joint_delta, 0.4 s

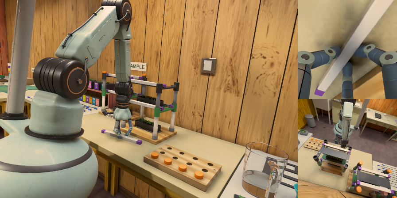R joints -16 32 128 -10 12 15, 338 104 18, 0 0 -100, 98 18 0, 25, tips 0 -20 147, 18 11 146, -18 11 147. Torso joints 270. Base. Camera -312 -557 401, 78 60 -19, 62 -78 8

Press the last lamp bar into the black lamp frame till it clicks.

R503398493548608453485t500508496i494494497m508494496 B500500500
